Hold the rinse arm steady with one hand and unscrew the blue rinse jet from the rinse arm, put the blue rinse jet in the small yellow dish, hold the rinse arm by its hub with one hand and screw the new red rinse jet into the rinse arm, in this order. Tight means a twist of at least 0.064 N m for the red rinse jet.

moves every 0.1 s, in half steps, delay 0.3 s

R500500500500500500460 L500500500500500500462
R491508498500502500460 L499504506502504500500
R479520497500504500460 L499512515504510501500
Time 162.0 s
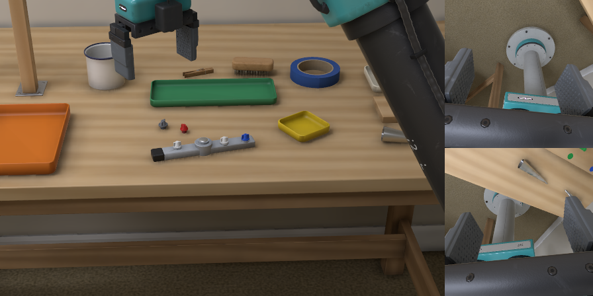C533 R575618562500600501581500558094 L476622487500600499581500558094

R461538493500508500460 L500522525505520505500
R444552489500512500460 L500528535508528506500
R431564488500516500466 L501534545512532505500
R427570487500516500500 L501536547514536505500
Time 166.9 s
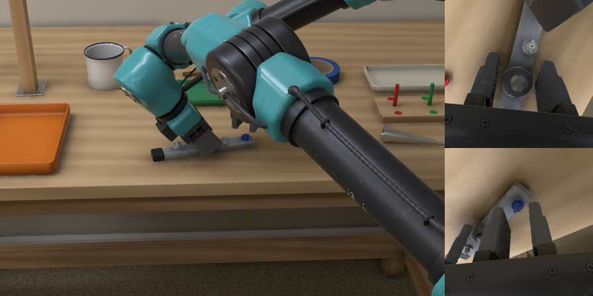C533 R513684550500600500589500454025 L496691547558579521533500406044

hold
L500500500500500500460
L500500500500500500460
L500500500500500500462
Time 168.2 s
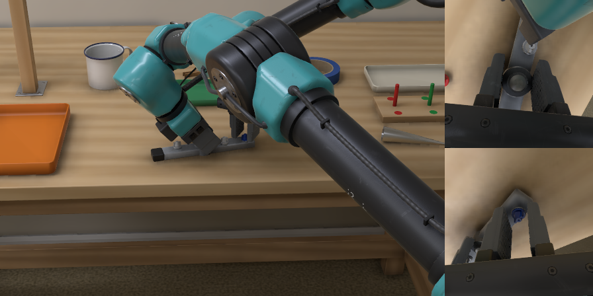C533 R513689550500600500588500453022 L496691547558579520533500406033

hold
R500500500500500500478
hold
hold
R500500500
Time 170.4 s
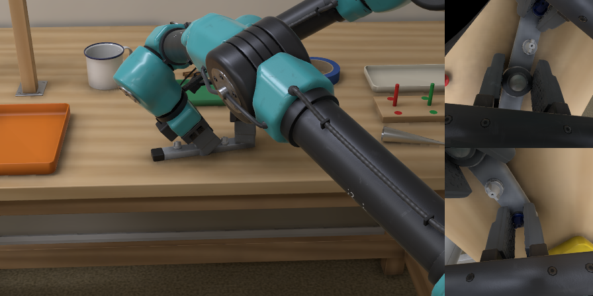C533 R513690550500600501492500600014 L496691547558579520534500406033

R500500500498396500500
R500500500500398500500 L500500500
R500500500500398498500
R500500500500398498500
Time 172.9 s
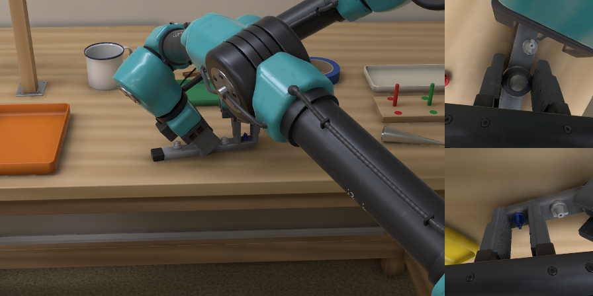C533 R513689550500600500400500509022 L496691547558579521534500406033

R500500500500604500500
R500500500500602500500
R500500500500602500500
R500500500500604500500
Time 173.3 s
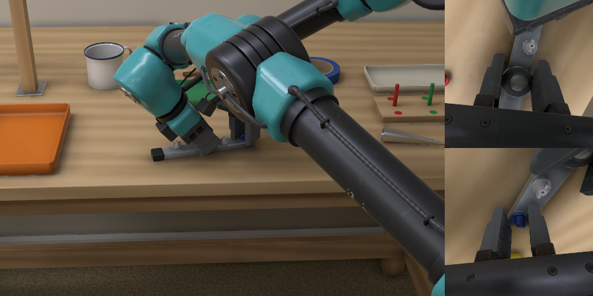C533 R513689550500600500442500582022 L496691547558579521534500406033

R500500500500604500500
R500500500502602500500
R500500500502602500500
R500500500500602500500
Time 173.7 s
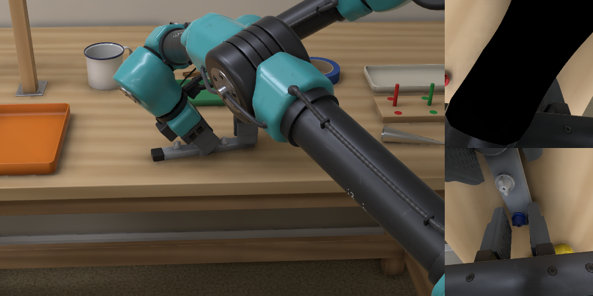C533 R513689550500600500506500600022 L496691547558579521534500406033

R500500500500602500500
R500500500500602500500
R500500500500602500500
R500500500500602500500
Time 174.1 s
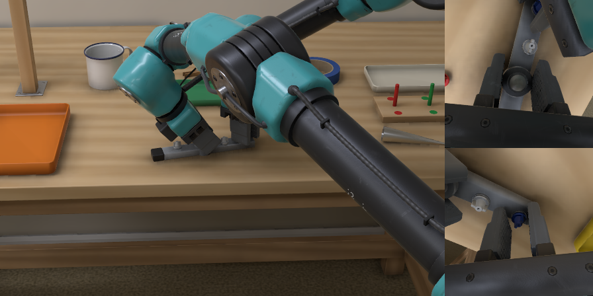C533 R513689550500600501574499568022 L496691547558579521534500406033

R500500500500602500500
R500500500500604500500
R500500500502596500478
R500500500502558500500
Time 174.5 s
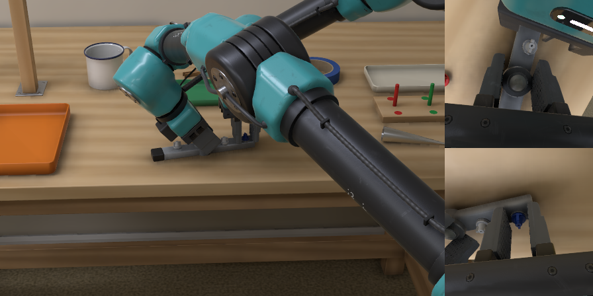C533 R513689550500600500599500488022 L496691547558579521534500406033

R500500500500510500500
R500500500498460500500
R500500500498420500500
R500500500500402500500
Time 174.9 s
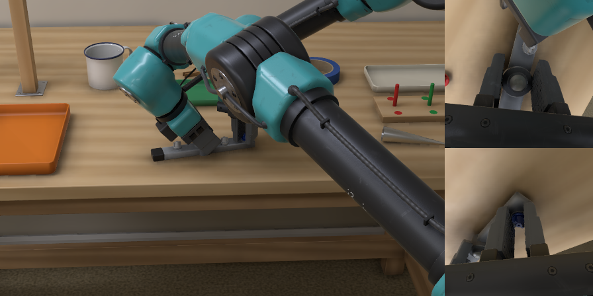C533 R513689550500600501592500460014 L496691547558579521534500406033

R500500500500398500500
R500500500500400500500
R500500500498398500500
R500500500498398500500
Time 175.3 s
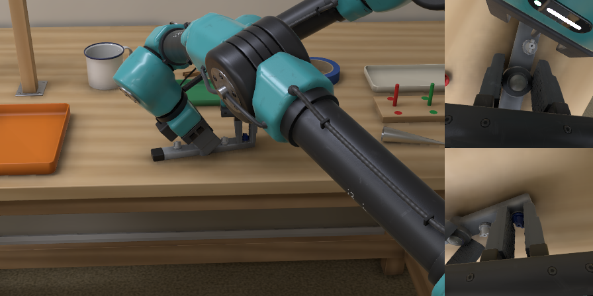C533 R513689550500600501598500521014 L496691547558579521534500406033

R500500500498398500500
R500500500498396500500
R500500500498396500500
R500500500499398502500
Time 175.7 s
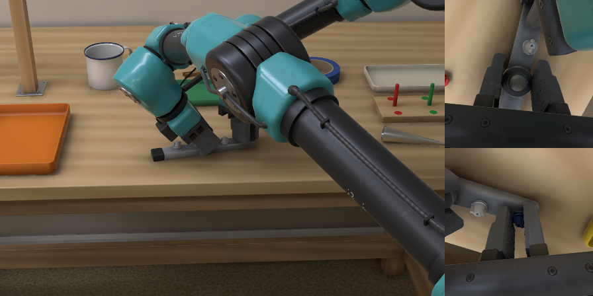C533 R513689550501600501557499582014 L496691547558579521534500406033

R500500500498398500500
R500500500498398500500
R500500500498398500500
R500500500500398500500
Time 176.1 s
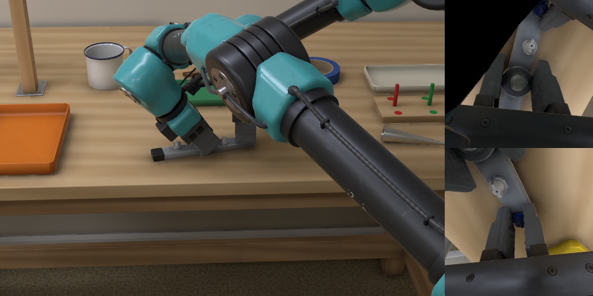C533 R513689550500600501483500599014 L496691547558579521534500406033

R500500500500398500500
R500500500498396500500
R500500500498398500500
R500500500500398500500
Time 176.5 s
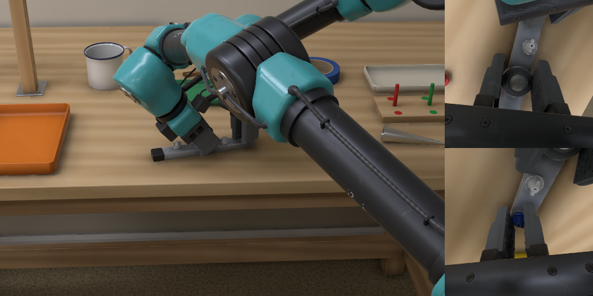C533 R513689550500600501419500559014 L496691547558579521534500406033

R500500500500398500500
R500500500500396500500
R500500500498396500500
R500500500498398500500
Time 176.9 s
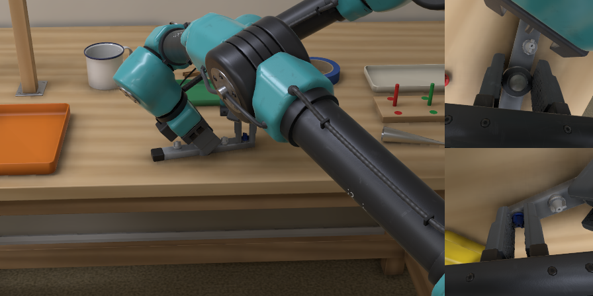C533 R513689550500600501401500487014 L496691547558579521534500406033

R500500500500406500500
R500500500500440500500
R500500500498478500510
R500500500498496500508
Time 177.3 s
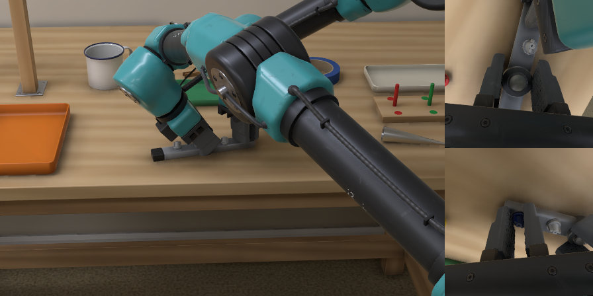C533 R513689550501600501436501423014 L496691547558579521534500406033

R500500500500500500500
hold
hold
hold
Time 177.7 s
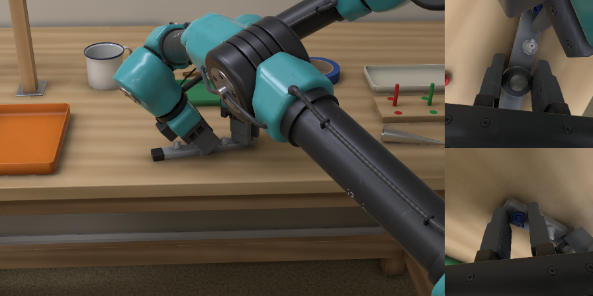C533 R513689550501600500445501417022 L496691547558579521534500406033

R500500500500544500500
R500500500500586500500
R500500500502602500500
R500500500502602500500
R500500500500604500500
